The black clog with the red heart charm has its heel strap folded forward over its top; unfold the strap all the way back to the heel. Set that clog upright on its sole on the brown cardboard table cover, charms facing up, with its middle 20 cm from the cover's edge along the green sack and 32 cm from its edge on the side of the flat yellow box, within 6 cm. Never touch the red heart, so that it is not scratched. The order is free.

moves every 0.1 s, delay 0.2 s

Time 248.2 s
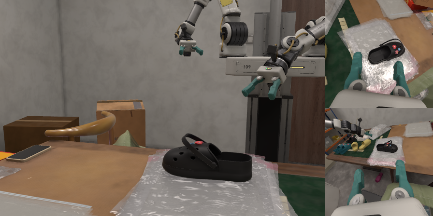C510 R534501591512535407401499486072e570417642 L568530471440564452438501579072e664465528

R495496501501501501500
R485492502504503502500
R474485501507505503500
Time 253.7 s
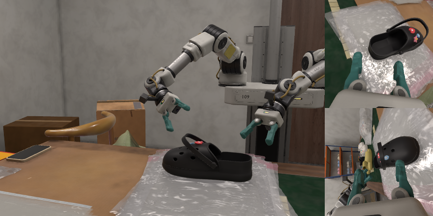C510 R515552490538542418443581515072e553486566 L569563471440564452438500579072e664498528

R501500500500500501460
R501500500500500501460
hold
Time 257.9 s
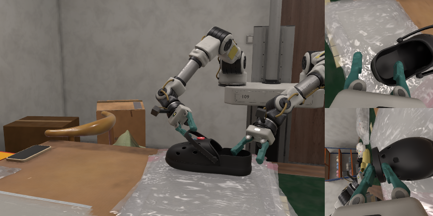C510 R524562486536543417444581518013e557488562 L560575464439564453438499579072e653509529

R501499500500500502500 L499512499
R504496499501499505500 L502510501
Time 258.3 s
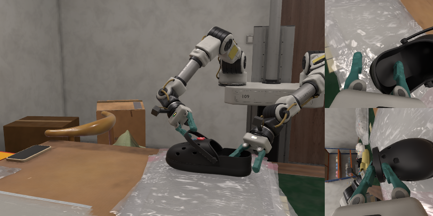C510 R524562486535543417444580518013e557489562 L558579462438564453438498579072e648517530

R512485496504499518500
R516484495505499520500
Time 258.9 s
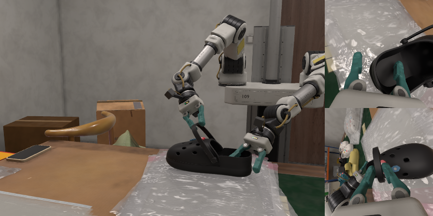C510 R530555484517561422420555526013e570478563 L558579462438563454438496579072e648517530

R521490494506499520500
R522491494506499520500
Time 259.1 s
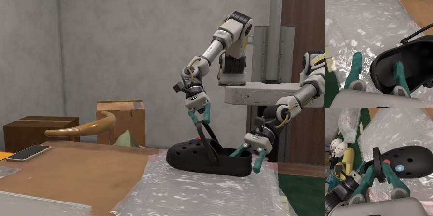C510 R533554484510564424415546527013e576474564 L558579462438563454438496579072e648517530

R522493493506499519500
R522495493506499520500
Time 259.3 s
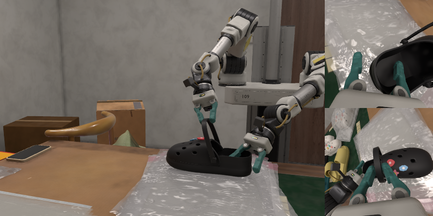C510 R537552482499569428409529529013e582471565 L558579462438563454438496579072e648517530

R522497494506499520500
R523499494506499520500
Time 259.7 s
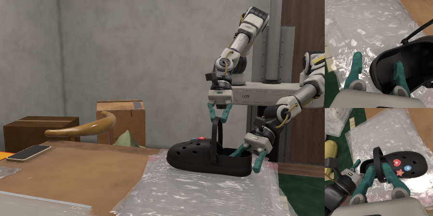C510 R545551480480572434405501530012e592470567 L558579463437563454438496579072e648517530

R521503494505499518500
R518503495504499515500
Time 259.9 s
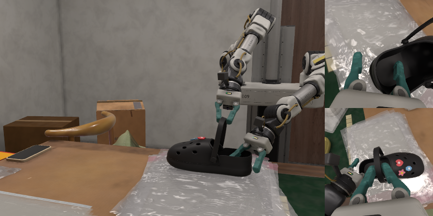C510 R549551479470572437405487530012e598471567 L558579463437563454439496579072e649517530

R514502497503499511500 L500508499
R509501499502499506500 L500503500
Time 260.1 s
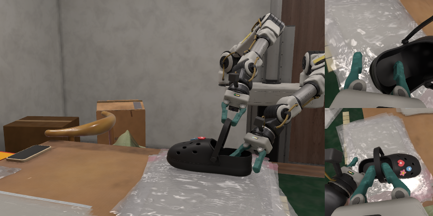C510 R552552478462570439408475529012e607476566 L558579463437563454439496579072e649517530

L502495502e501492499
R503499500 L509485507e512478495
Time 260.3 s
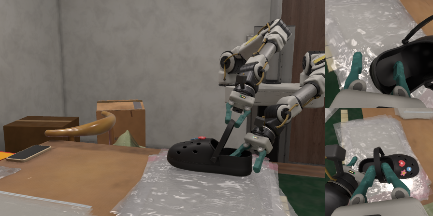C510 R554552477458568441409468528012e614482566 L558579463438563454439496579072e649517530

L517474514
R500494502500500501500 L527470520
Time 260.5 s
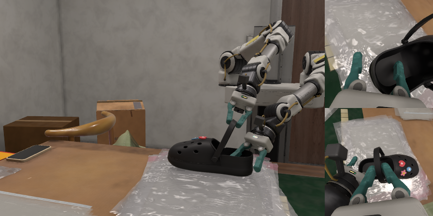C510 R554552477458568441409468528012e616483567 L559578463439564454438498579072e649516530

R498489503 L532471523500499499500
R492482504 L539473524e545470500
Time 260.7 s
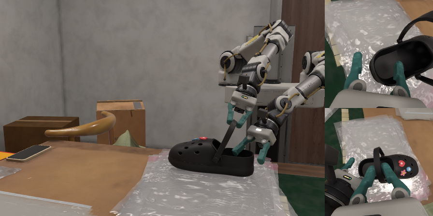C510 R555552476458569441409468527012e616482567 L562574465439564453438499579072e654509528

R485479506 L543476523501499499500e547473504
R480480507 L541481521501498499500e543477507
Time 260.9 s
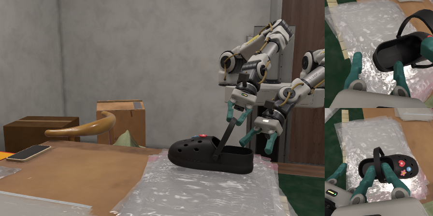C510 R554550477458569441409468527012e616482567 L569567470440564452438499578072e661501528

R478483507 L535484518e533480508
R482489506 L525489514501499499500e523486507
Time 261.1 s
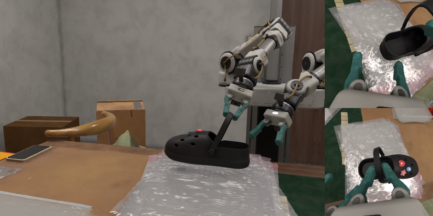C510 R551546478457568441409468527012e615480568 L579562474441565452437499577072e671495528

R487492505 L517492509
L509496505
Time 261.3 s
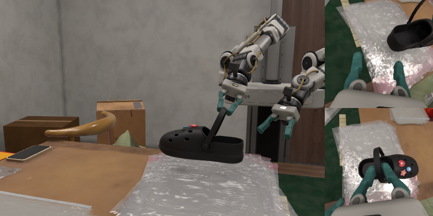C510 R547543479457568441409467527012e612477568 L584560477441565451436499577072e679491530

R498498502 L503498503500500499500
hold
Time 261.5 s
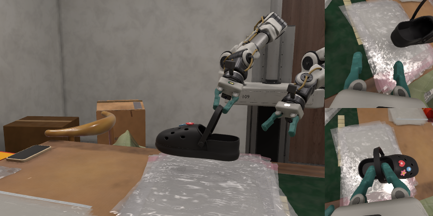C510 R544542480458568441409468527012e610475568 L588558479442565452435499576072e682489531

hold
hold
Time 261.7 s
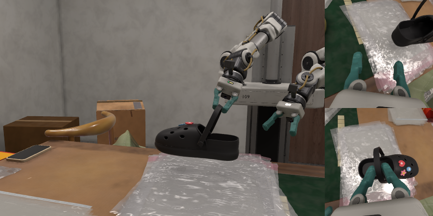C510 R544542480457568441409467527012e610475568 L588558479442566452435499576072e683489531

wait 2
R499499502
hold
L499499501
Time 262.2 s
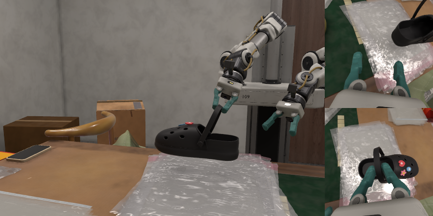C510 R544542480457568441409468527012e610475568 L588558479442566452435500576072e682488531

hold
hold
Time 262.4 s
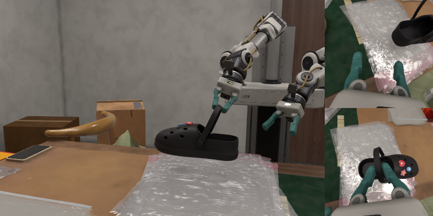C510 R544542480457568441410467527012e609475568 L588558479442566452435500576072e682488531

hold
R493499503
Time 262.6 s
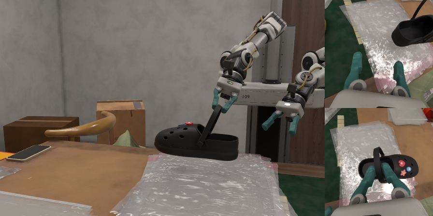C510 R544542480457568441409468527012e609475568 L588558479442566452436500576072e682488531

R485499506
R474499510500499501500
R466499513
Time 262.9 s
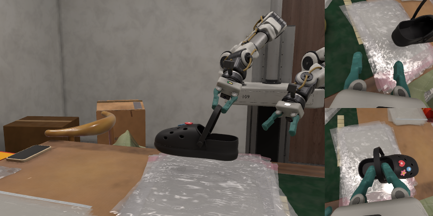C510 R543542480457568441410467527012e609474568 L588558479442566452435500576072e682488531

R457499515
R451499517
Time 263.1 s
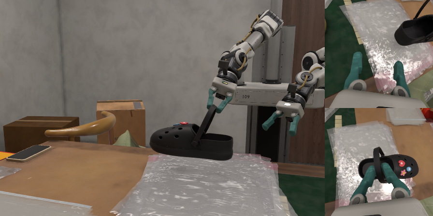C510 R540542481457568441410467527012e604472568 L588558479442566452435500576072e682488531

R448499518500499500500
R448499519
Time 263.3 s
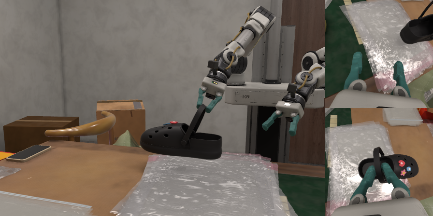C510 R533542483457568440410467527012e596469568 L588558479442566452435500576072e682488531

R448499519500499500500
R448499519500499500500
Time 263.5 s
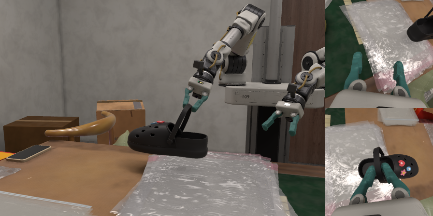C510 R520542488458568440409467526012e587467569 L588558479442566452435500576072e682488531

R449499517
R448499518499499501500
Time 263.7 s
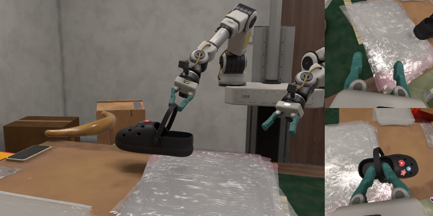C510 R509542491459568440409468526012e579467569 L588558479442566452435500576072e682488531

R448499518
R449499518500499501500
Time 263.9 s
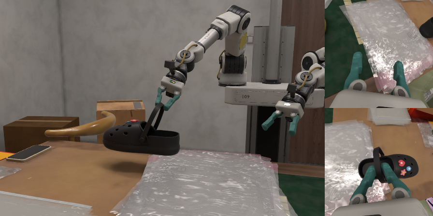C510 R498542494460569440409468525012e573469569 L588558479442566452435500576072e682488531

R450500518
R452502517500499501500
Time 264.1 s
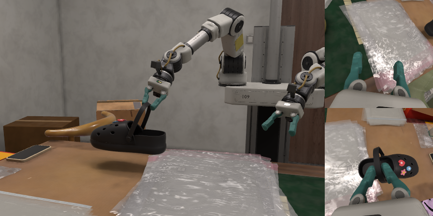C510 R488543498460568439408468524012e567471568 L588558479442566452435500576072e682488531

R460509514
R471516511
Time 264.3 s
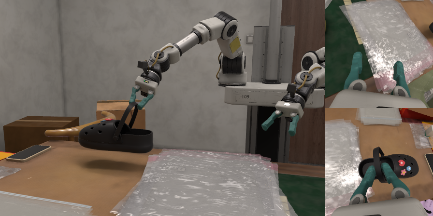C510 R480543500460569439408468524012e561475568 L588558479442566452435500576072e682488531

R485520506
R493520503
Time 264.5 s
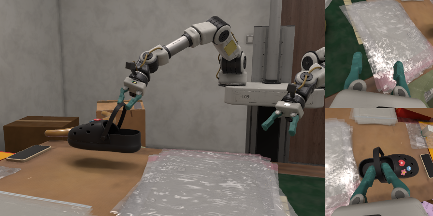C510 R468545504461568439408468523012e554480568 L587558479442566452435500576072e682488531

R498520501
R499519502
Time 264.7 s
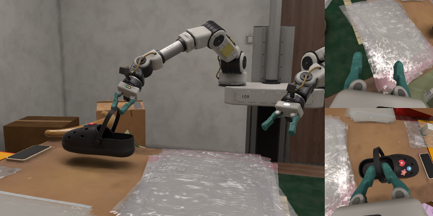C510 R464549506461568438408468523012e551483568 L587558479442566452435500576072e682488531

R499516502
R499513502
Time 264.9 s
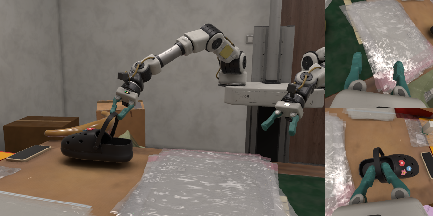C510 R463552506461568438408468523012e549486568 L587558479442566452435500576072e682488531

R501507501
hold
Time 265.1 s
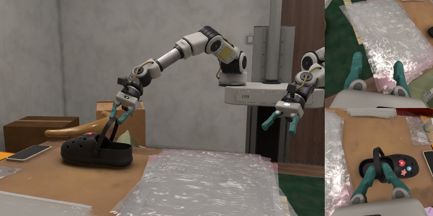C510 R462557506460568438408467523012e548488568 L587558479442566452435500576072e682488531

hold
hold
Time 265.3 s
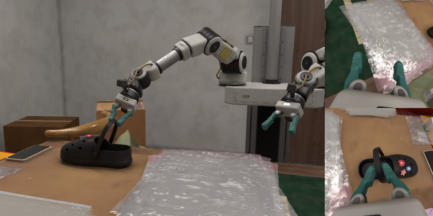C510 R462558506460567438408467524012e547489568 L588558479442566452435500576072e682488531

hold
R505505500502500503500 L501499501
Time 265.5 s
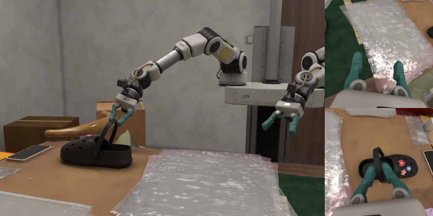C510 R462558506460567438409467524012e547489568 L588558479442566452435500576072e682488531

R508507498503499508500
R512509497504499513500
